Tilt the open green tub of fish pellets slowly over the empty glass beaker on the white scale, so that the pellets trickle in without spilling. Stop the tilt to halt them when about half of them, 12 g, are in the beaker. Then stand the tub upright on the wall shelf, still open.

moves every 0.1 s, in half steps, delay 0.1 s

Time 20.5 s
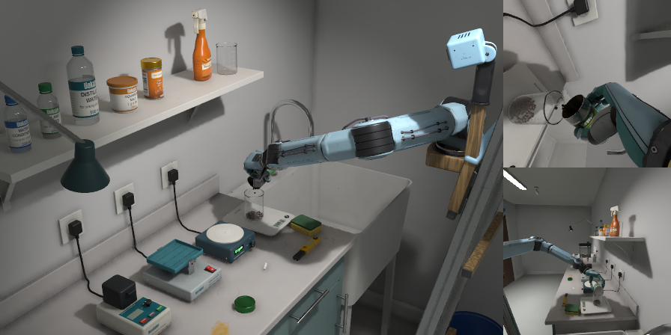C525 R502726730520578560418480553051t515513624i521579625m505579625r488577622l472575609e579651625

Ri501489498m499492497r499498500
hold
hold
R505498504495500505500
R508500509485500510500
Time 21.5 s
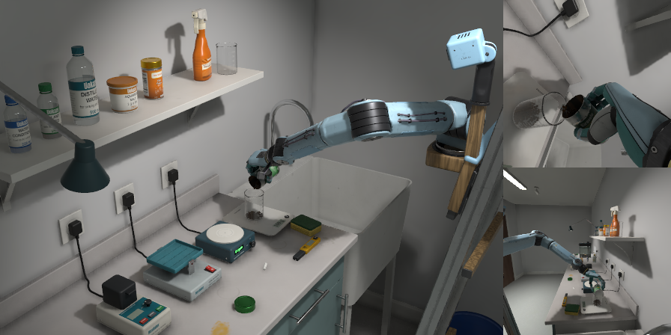C525 R504727732510587549420478556051t515513624i522579625m504579625r487577622l472575609e576639631

hold
R501498502
hold
hold
hold
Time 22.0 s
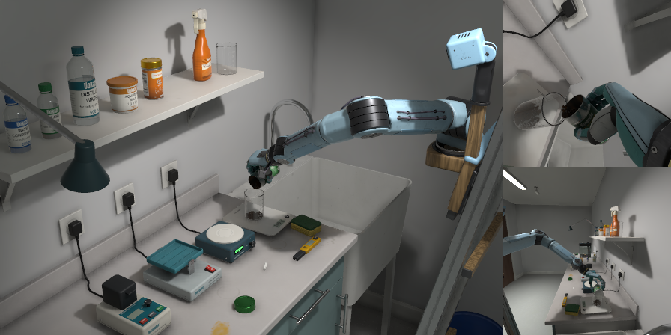C525 R504727732510587548420478556051t516513624i521579625m503579625r488577621l472575609e576637632

R506500502492500506500
R509502505484500512500
R513502512474500519500
R513502514468500526500
R515494515465500529500
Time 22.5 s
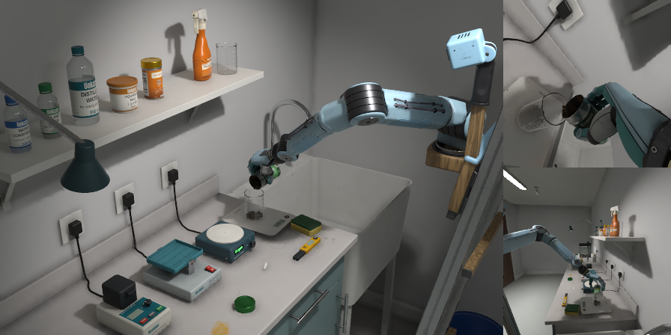C525 R505728733503592539422478558051t516513624i521579625m503579625r488577621l472575609e574630638

R513484512465500529500
R511474512463500529500t499522497m501493498r500498500
R514468510465500529500
R524456496472502525500
R537440479481506522500
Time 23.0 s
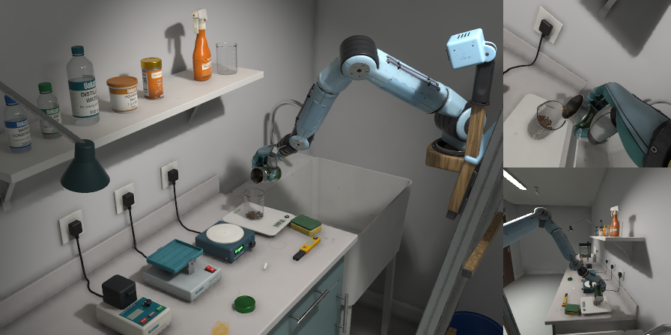C525 R506725734481597513427477565051t515513624i521579625m504579625r487577621l472575609e573605667

R541420458486508521500
R542404449488512521500
R532394445487514523500
R525390443485516525500
R515390440484516527500
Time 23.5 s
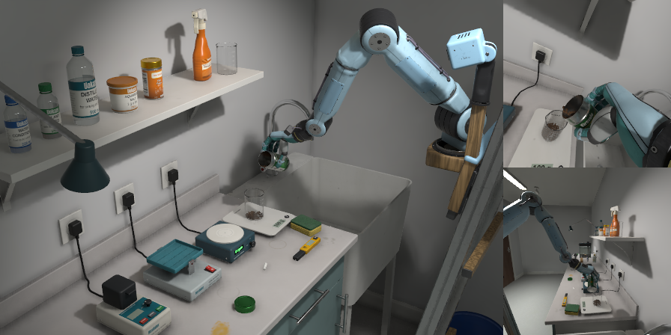C525 R513706725465594505437473573051t515513624i521579625m504579625r487577621l472575609e586587670

R509390440484516527500
R501390440484516527500
R496388441484516527500
R494390442486516527500
R490390441485516529500
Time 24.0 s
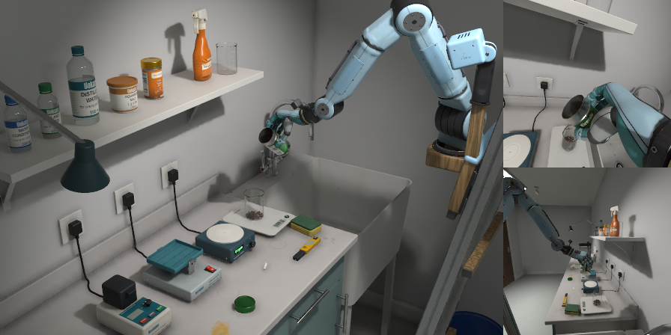C525 R513681711447585499452471583051t515513624i521579625m504579625r487577621l472575609e606573664

R485392442485516529500e575474470
R481390443483516530500e570478472
R479390442483518530500e563482476
R477392443483518530500e554484484
R472392446483518530500e545488490
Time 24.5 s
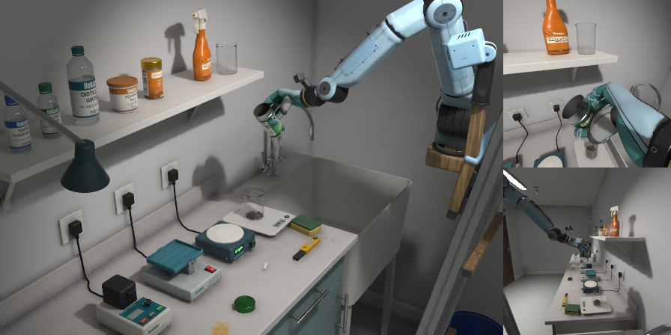C525 R509656698429571497470473592051t515513624i521579625m504579625r487577621l472575609e623567658

R467394447482518532500
R462394450482520534500
R458396451480520534500
R453398453480520534500
R448400458480520534500
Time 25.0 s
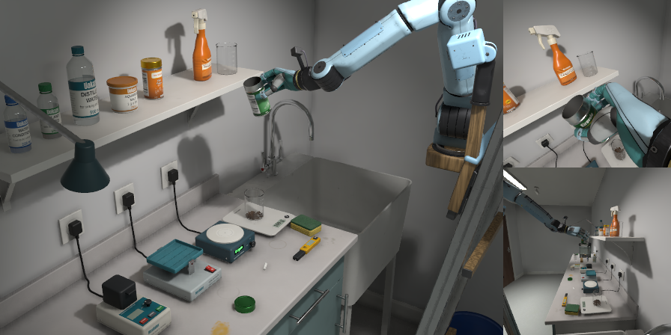C525 R500633687414551500490482598051t515513624i521579625m504579625r487577621l472575609e630565656

R440404464482520534500e474522468
R431410472482518534500e461530462
R422422482485516529500e445532476
R414434494487514523500e433532493
R412452510492508514500e426534504
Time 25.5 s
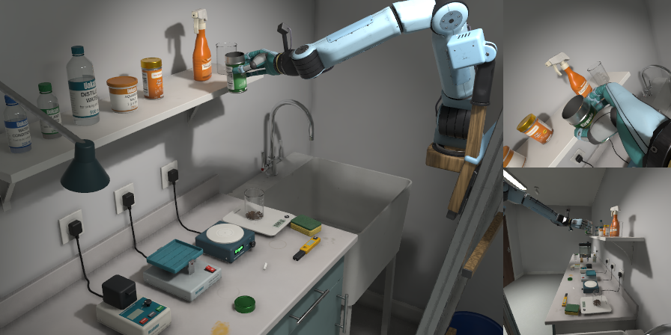C525 R485612681405530508507495600051t515513624i521579625m504579625r487577621l472575609e624570650

R411468520e426536506
R417484528499500504500
R422494534
R430502532t501522497m500493499
R435508529
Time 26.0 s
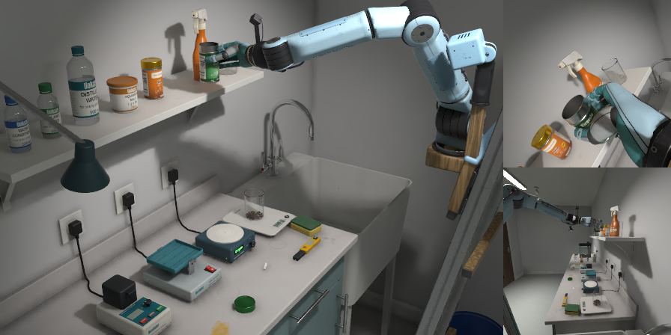C525 R465607686404525510510498600051t515513624i521579625m504579625r487577621l472575609e608577651

R444512521
R450518515
R462522508
R474528503
R487528501
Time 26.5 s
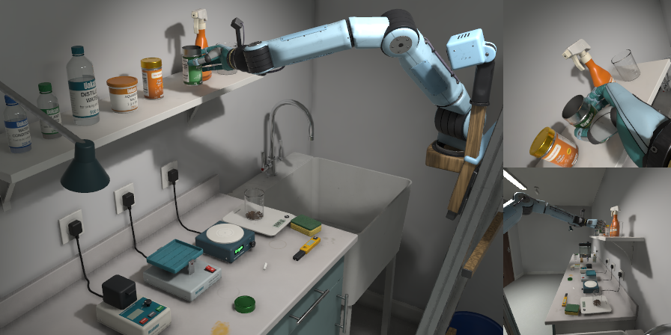C525 R453611690404525510510498600051t515513624i521579625m504579625r487577621l472575609e596585654

R494526498
R500522500
R502516499e496510486
hold
hold
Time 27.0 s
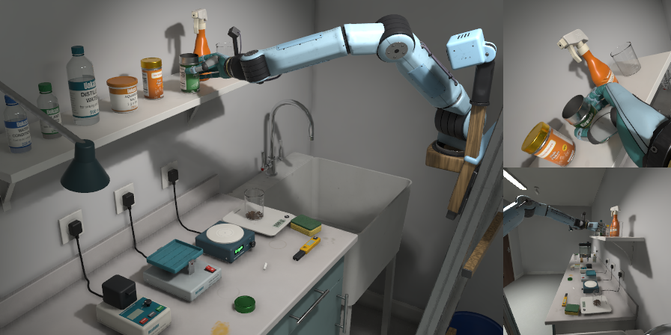C525 R452617689404525510509498600051t515513624i521579625m504579625r487577621l472575609e593588652

R504498501
hold
hold
Rt501518498i500490499m500494499r500498500
R502498501t501508500i500496500m500497500r500499500
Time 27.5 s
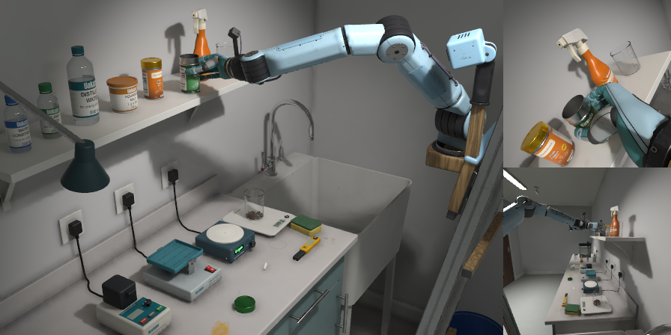C525 R452617689404525510509498600051t515513624i521579625m504579625r487577621l472575609e593589652

Rt500499500i500501500m500501500r500501500
Rl500501500
Ri500501500m500501500r500501500l500502500
Rt499500500i500501500m500501500r500501500
Rt500498500i500502500m500502500r500503500l500503500
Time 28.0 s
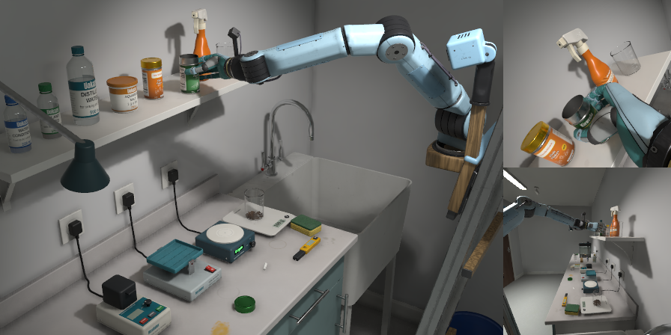C525 R452617689404525510509498600055t515511625i521581625m504581625r487578622l472576609e593589652

Rt500494500i500506500m500506500r500507500l500507500
Rt500492500i500508500m500509500r500511500l500513500
Rt500491500i500510500m500511500r500512500l500515498
Rt500493500i500508500r500510500l500511497
Rt500496500r500505500
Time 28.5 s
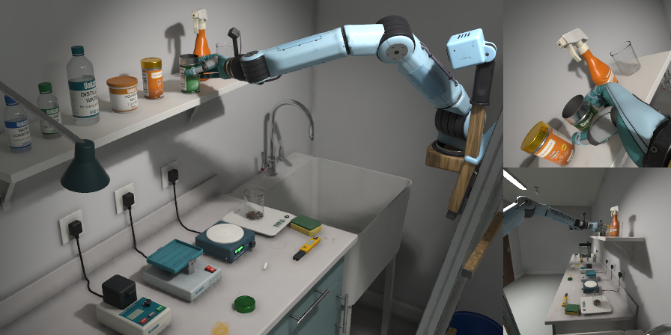C525 R452617689404525510509498600075t515502625i521591626m504592625r487591622l472592608e593589652

hold
R515494500
R528490498
R547484495
R564478495
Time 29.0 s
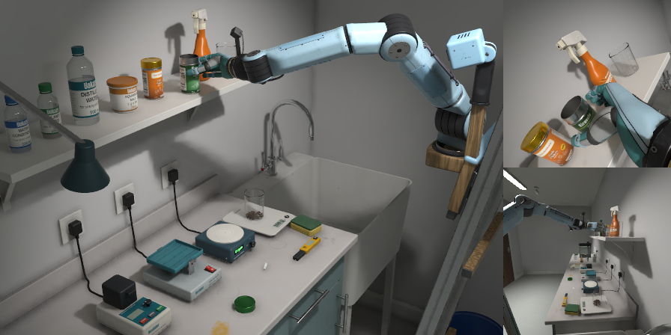C525 R454616689404525510509498600080t515499625i521594626m504594625r487594622l473594607e594588651

R579472493
R590466492
R586466491e577448499
R577468493e570456503
R559474496
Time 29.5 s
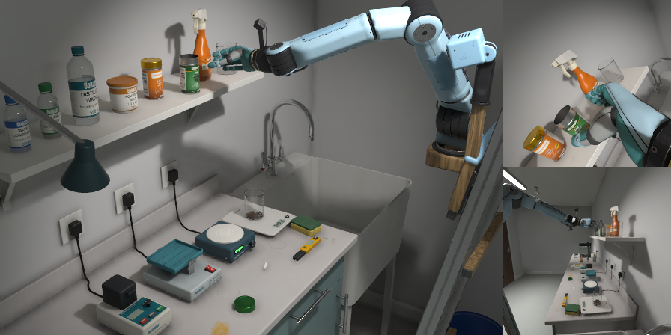C525 R471610687404525509509498600080t515499625i521594626m504594625r487594622l473594607e609577651

R544480498
R527486499
hold
hold
hold
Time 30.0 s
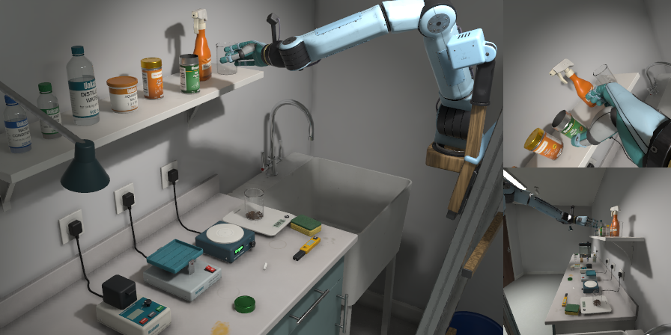C525 R479607687404525510509498600080t515499625i521594626m504594625r487594622l473594607e618572652

hold
hold
hold
hold
hold
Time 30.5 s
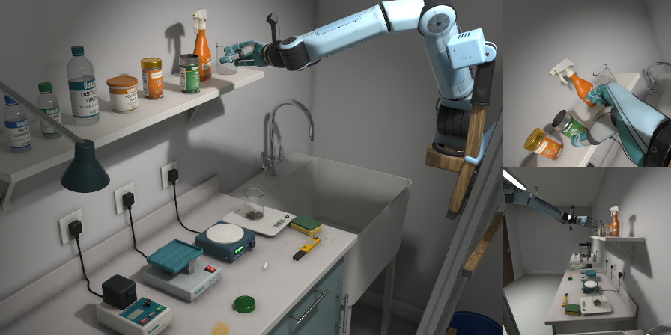C525 R478607687404525510509498600080t515499625i521594626m504594625r487594622l473594607e618572652

hold
hold
hold
hold
hold
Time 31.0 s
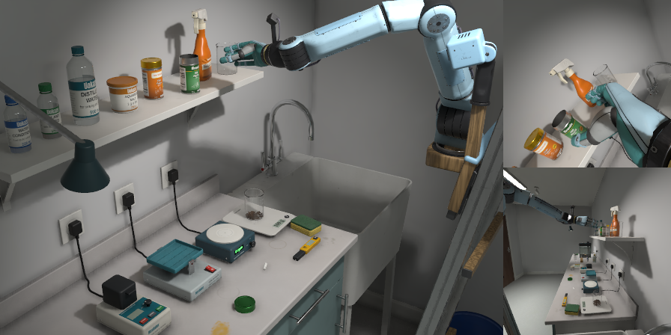C525 R478607687404525510509498600080t515499625i521594626m504594625r487594622l473594607e618572652

hold
hold
hold
hold
hold
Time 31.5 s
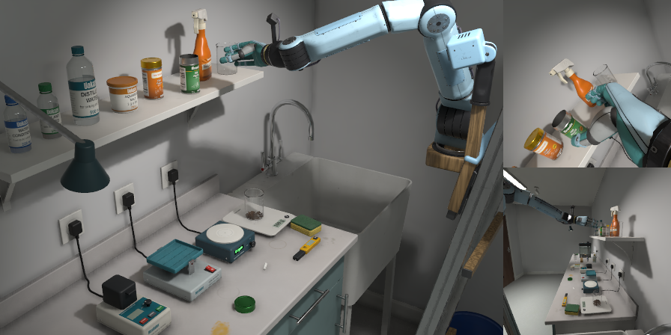C525 R478607687404525510509498600080t515499625i521594626m504594625r487594622l473594607e618572652

done
